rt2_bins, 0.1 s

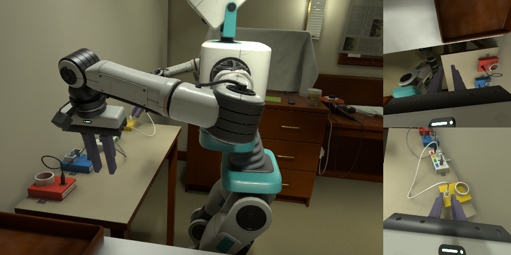R 504 -377 67, 34 65 -68, 89 -45 1, 25. L 332 414 187, -1 -30 -95, 100 -3 0, 26. Base. Camera 62 1032 527, 10 -94 -34, -99 -12 5

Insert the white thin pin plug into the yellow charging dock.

0 120 120 139 128 128 128 184 128 128 128 128 128 128 204 128 128 128
